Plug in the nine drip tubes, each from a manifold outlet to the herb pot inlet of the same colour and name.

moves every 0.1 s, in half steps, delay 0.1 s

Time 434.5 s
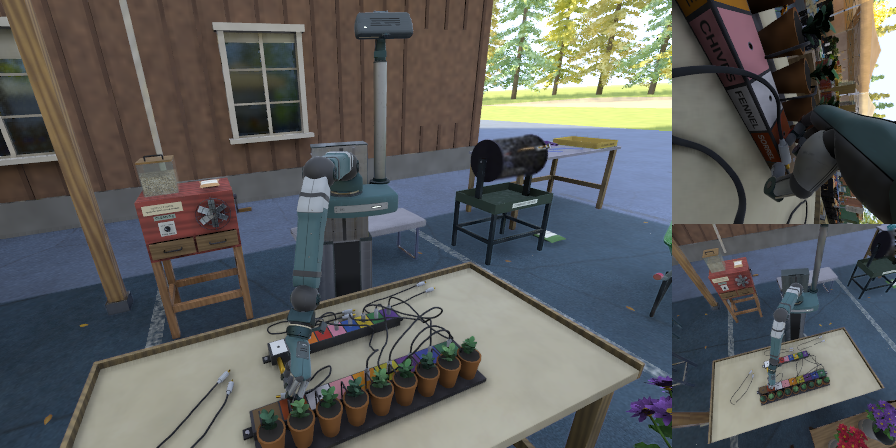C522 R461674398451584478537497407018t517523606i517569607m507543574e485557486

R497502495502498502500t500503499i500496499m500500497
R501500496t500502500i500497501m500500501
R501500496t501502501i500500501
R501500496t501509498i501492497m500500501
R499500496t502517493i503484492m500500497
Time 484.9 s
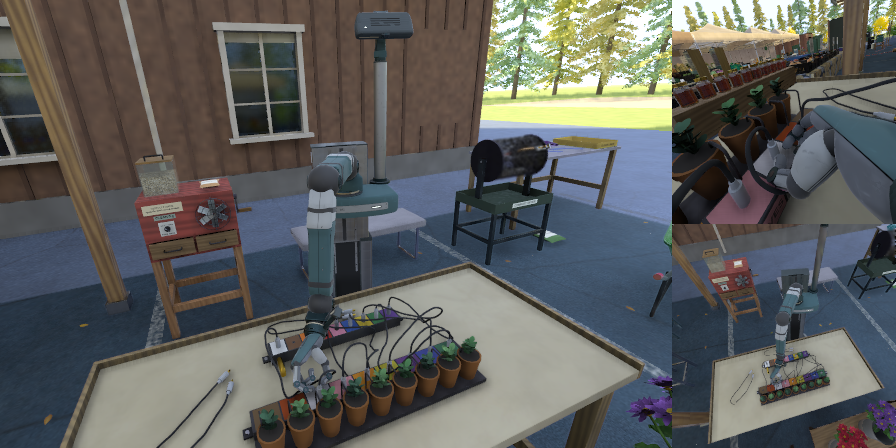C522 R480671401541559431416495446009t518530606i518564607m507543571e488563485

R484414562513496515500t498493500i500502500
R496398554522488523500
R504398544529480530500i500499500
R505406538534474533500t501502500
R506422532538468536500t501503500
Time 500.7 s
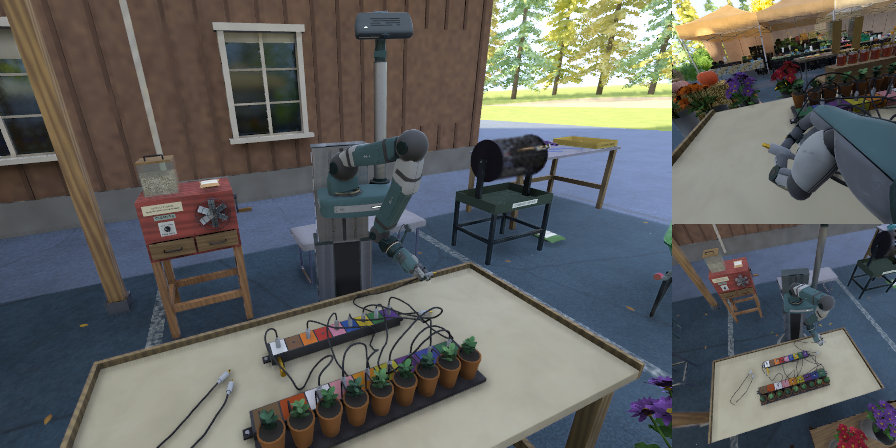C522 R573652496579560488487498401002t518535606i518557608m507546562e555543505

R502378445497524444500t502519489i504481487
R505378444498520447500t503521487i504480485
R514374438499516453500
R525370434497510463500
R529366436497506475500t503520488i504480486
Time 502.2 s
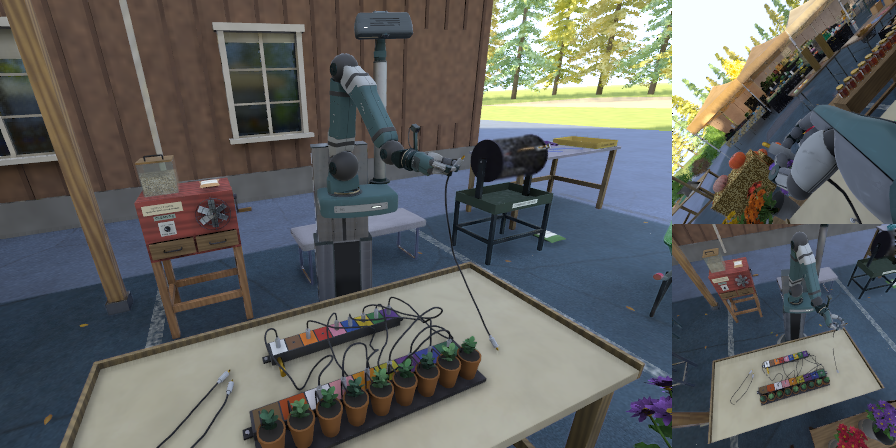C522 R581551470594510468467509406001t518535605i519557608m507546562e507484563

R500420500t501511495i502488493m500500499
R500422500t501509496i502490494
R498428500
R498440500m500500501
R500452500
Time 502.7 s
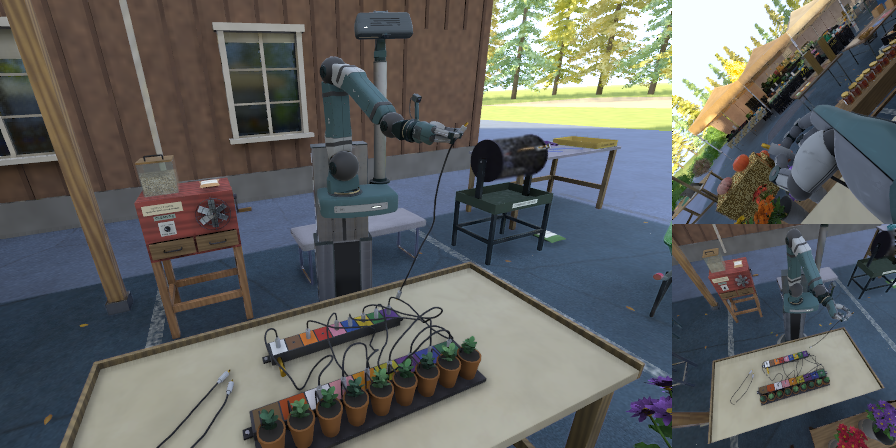C522 R581531469594510468467509406002t518534606i519557608m507546561e498484577

R500464500t502511495i502489494
R500478500500500500500t502513493i503487492
R498488500t502515492i503485491
Rt503517490i504484489m500499500
R500500500t503519489i504482488
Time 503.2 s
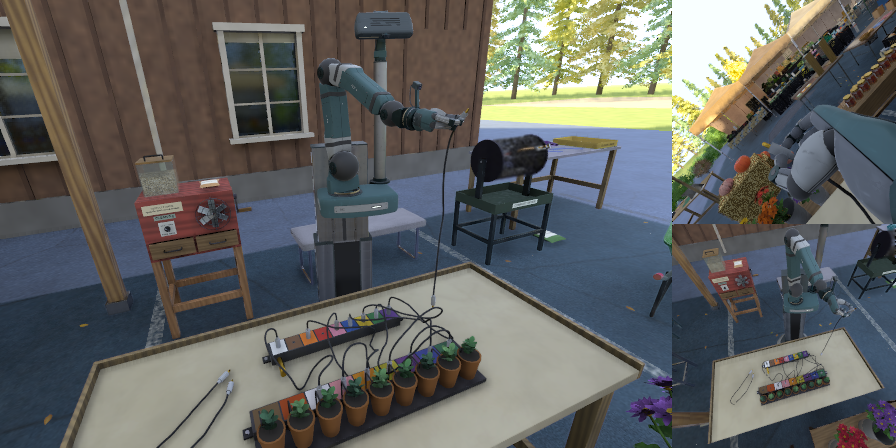C522 R581524470594510468467509406002t518534606i519557608m507546563e495485581

Rt503521487i505480486
hold
hold
hold
hold
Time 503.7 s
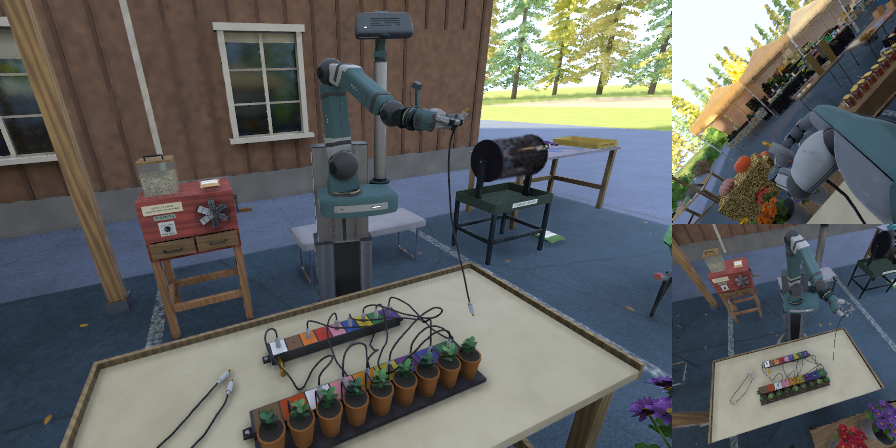C522 R581524470594510468467509406001t519535606i519556607m507545563e495485581

hold
hold
hold
hold
hold
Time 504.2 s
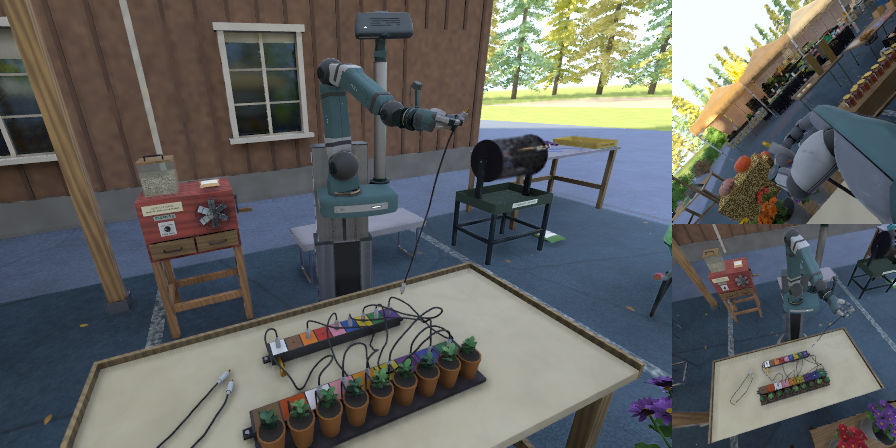C522 R581524470594510468467509406001t519535606i519556607m507545563e495485581

hold
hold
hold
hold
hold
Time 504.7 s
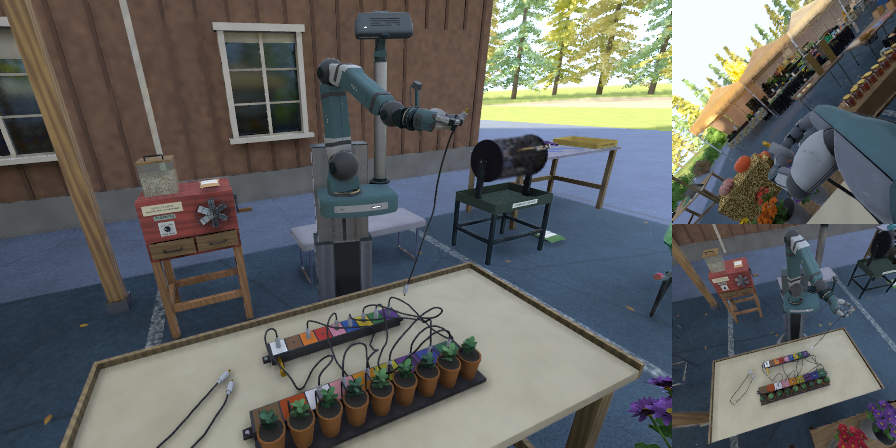C522 R581524470594510468467509406001t519535606i519556607m507545563e495485581

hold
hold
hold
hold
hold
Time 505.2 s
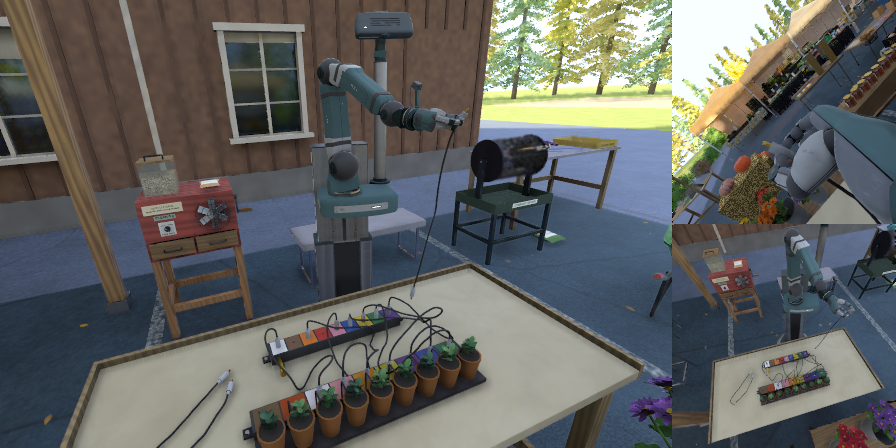C522 R581524470594510468467509406001t519535606i519556607m507545563e495485581

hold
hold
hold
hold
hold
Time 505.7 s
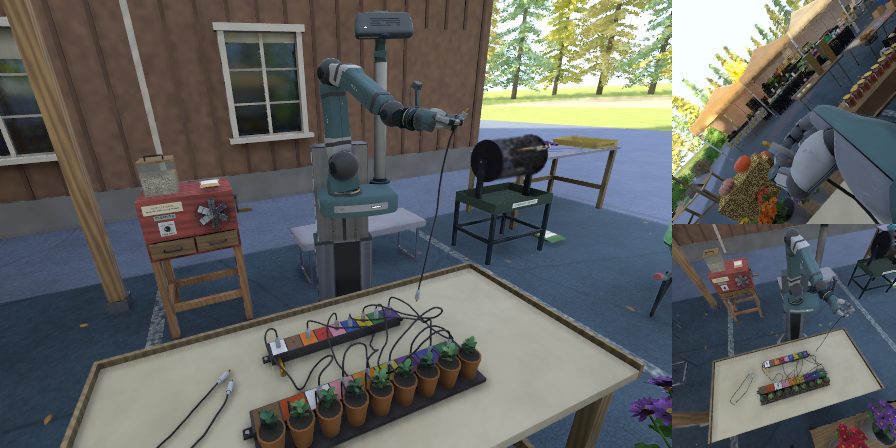C522 R581524470594510468467509406001t519535606i519556607m507545563e495485581

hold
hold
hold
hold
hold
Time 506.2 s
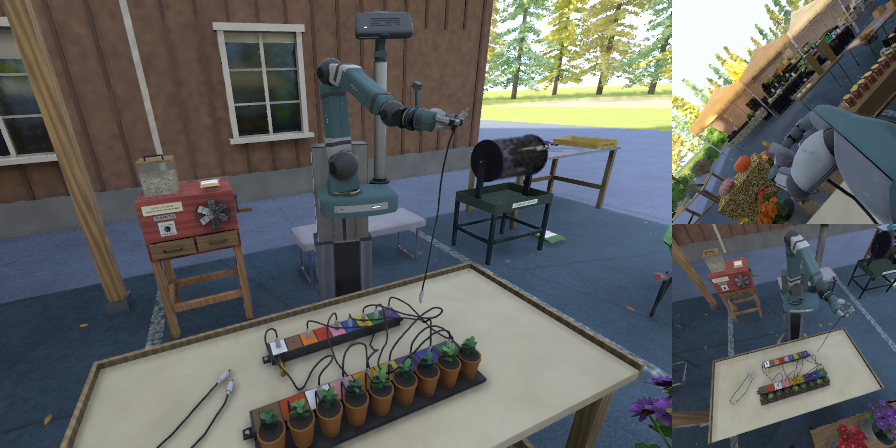C522 R581524470594510468467509406001t519535606i519556607m507545563e495485581

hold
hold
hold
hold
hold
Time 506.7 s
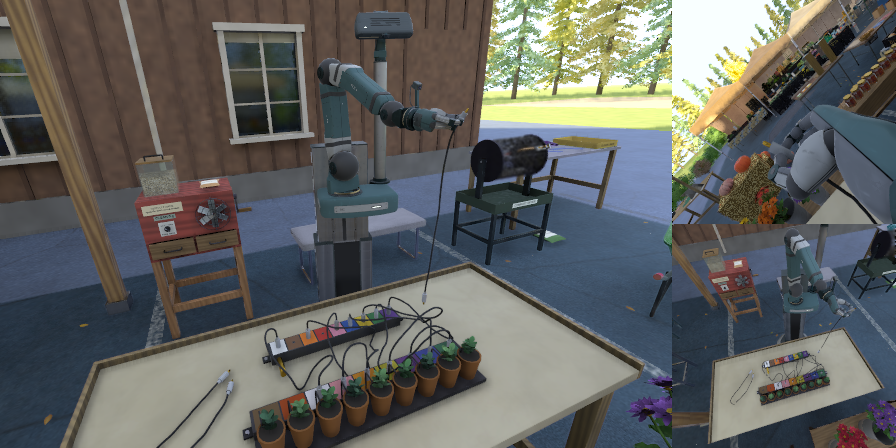C522 R581524470594510468467509406001t519535606i519556607m507545563e495485581

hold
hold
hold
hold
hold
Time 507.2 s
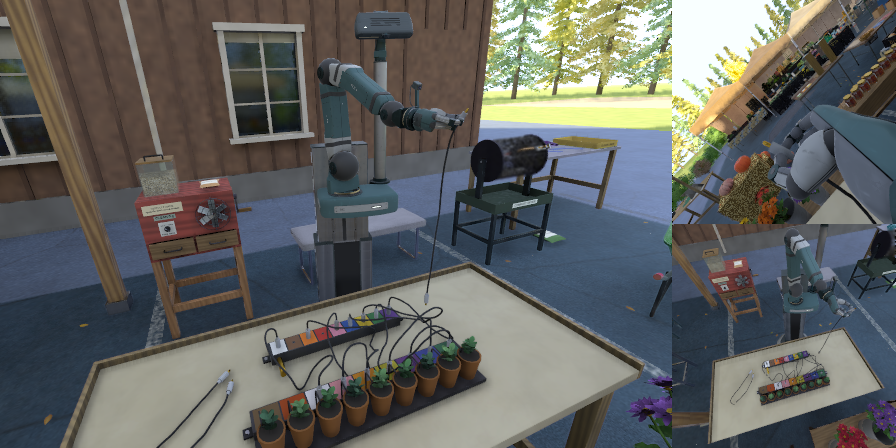C522 R581524470594510468467509406001t519535606i519556607m507545563e495485581

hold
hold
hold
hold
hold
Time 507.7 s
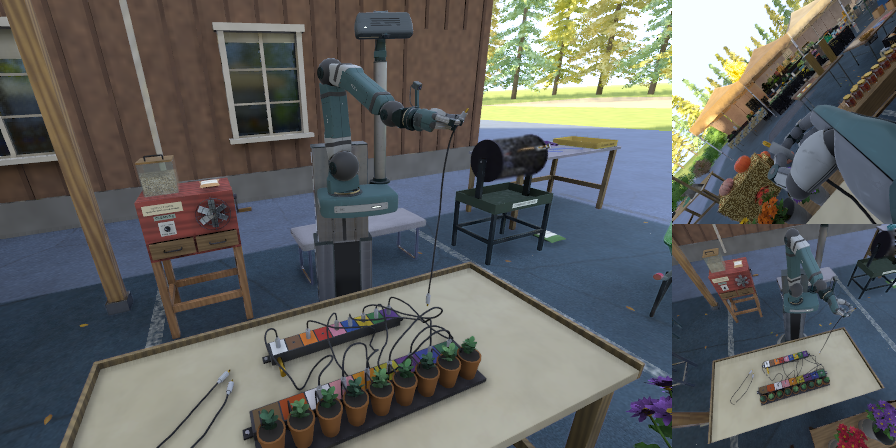C522 R581524470594510468467509406001t520535606i519556607m507545563e495485581

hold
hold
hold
R494494497500502500500
R489490492
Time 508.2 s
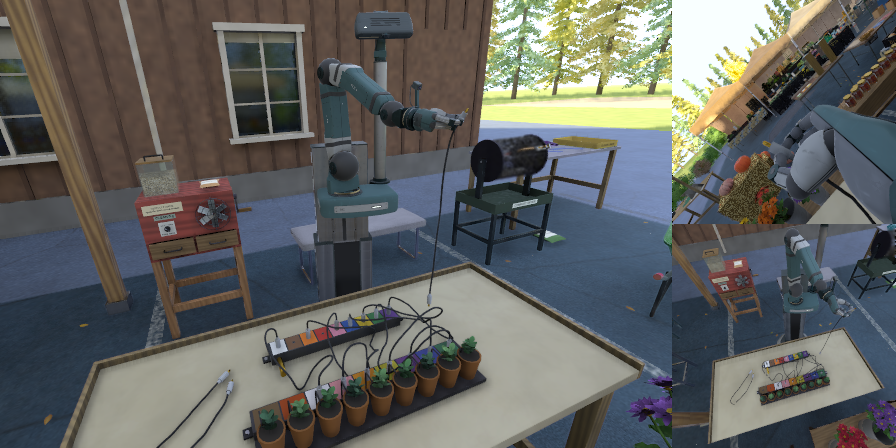C522 R581524470594510468467509406001t520535606i519556607m507545563e495485581

R485484483500506500500
R480480476500506502500
R473474470500508502500
R466470467500510500500
R456468463500514498500
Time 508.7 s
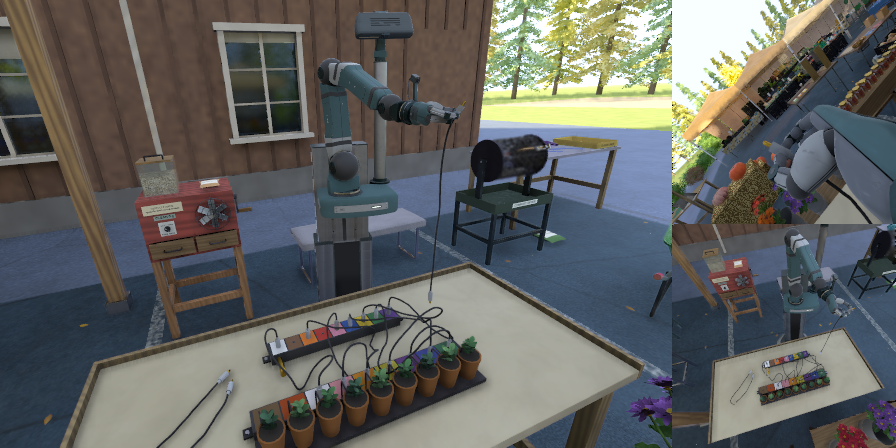C522 R576519464592511463462509408001t520535606i519556607m507545563e496485582

R449470458500514500500
R440470452500518500500
R428472449500520500500
R414470449500522500500t501520488
R402468450500524500500
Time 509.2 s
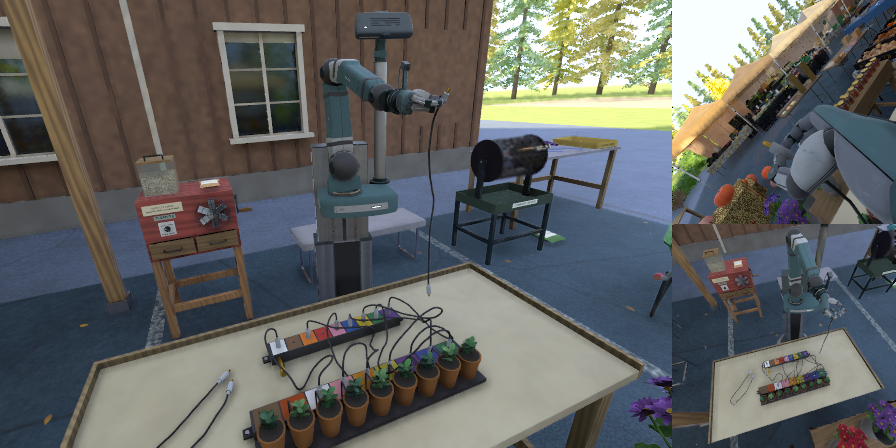C522 R561511452586511450449509414001t520535606i519556607m507545563e498485583

R387470454500528500500
R376470456498530500500
R363472463500532500500
R355474470500534500500
R349480479500534500500
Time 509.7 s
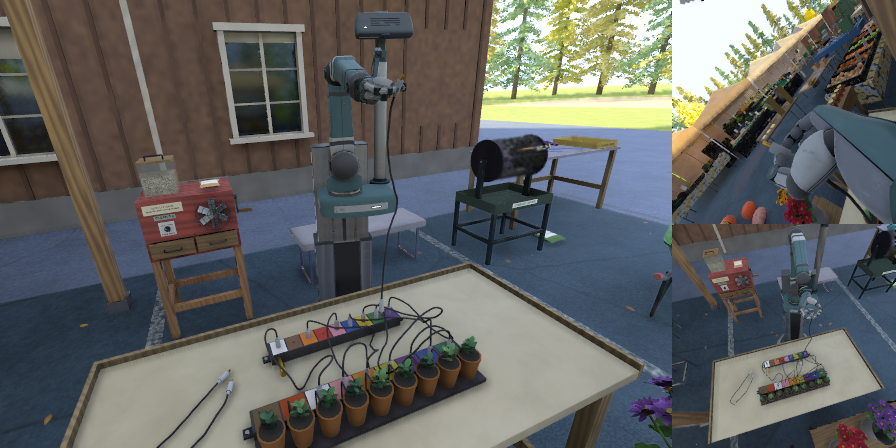C522 R531503440571511430429509430001t520535606i519556607m507545563e501485584

R346486484500534500500
R342494494500536500500
R338498503500536500500
R340498514500536500500
R346500519500534500500
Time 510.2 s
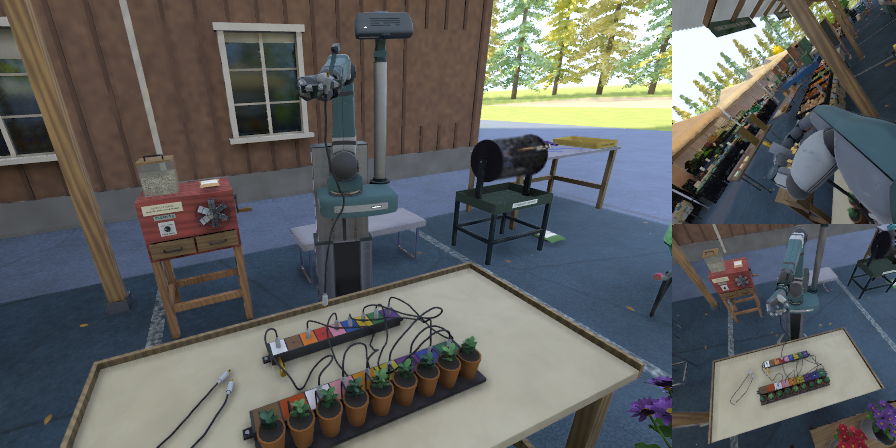C522 R492501438547511412412509454001t520535606i519556607m507545563e506485584

R347502509500534500500
R346502495500532502500
R346508486500530502500
R346514486500528500500
R350520487498526500500
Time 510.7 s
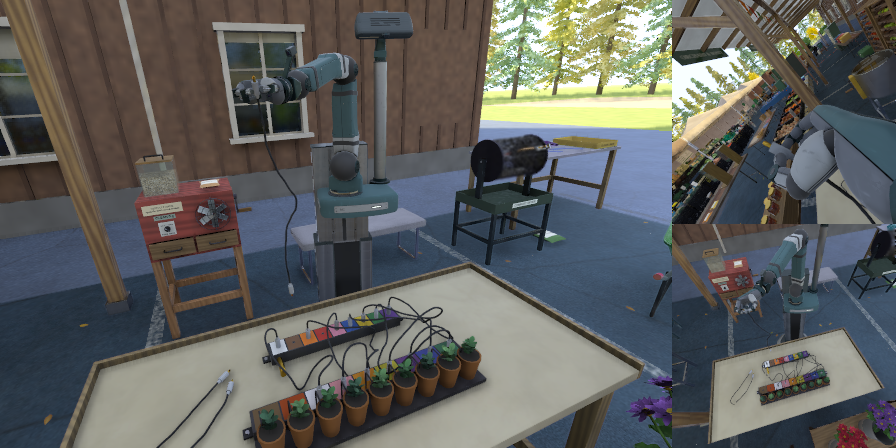C522 R453502437522511403403509479001t520535606i519556607m507545563e507484575

R356526486498524500500
R358532487500522500500
R364536486500520500500
R376538488500518500500
R386538488500516500500
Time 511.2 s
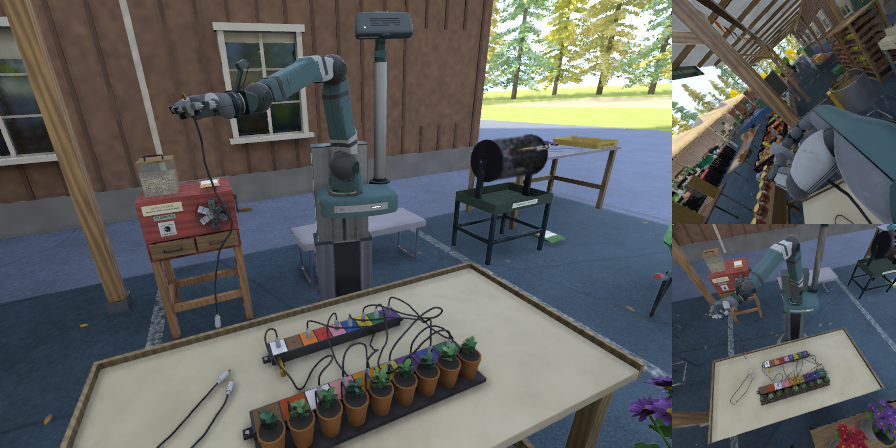C522 R418509432503511401400509498001t520535606i519556607m507545563e496485557

R396538490500514500500
R406538490498512500500t500520487
R418538490498510502500
R430536493500508502500
R440536494500506500500
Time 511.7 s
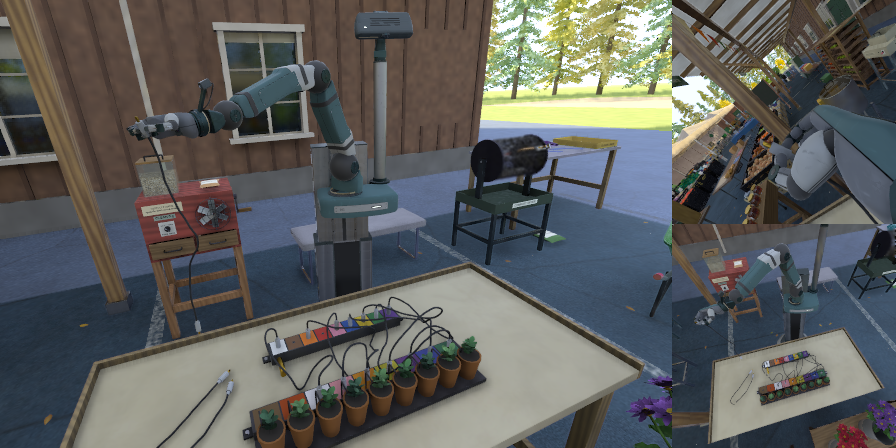C522 R394519429493510401401509508001t518535606i519556607m507545563e483490544

R452536495500506500500
R468546496
R484558497504500503500
R514572501510496510500
R544582504519492518500
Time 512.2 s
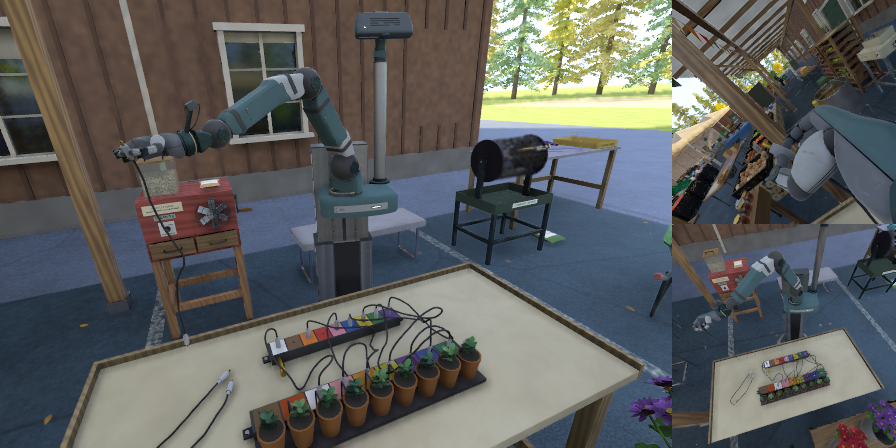C522 R385532427491512401401507510001t518535606i519556607m507545563e475495537

R578586509529486528500
R600588511539482538500
R610592511548476546500
R610594511553474553500
R606594510556470560500
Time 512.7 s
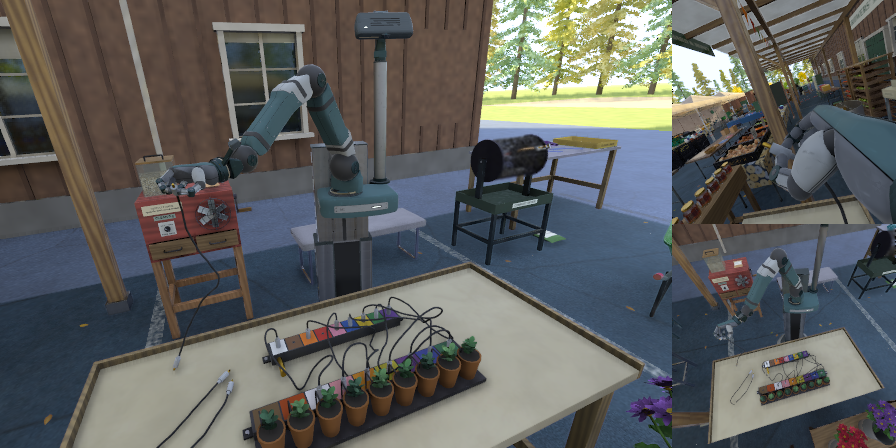C522 R407556430496541409404475492001t518535606i519556607m507545563e480493538

R602594510555468562500
R600590511555466564500
R597588515553466563500
R594586520551464565500
R591584526549464564500
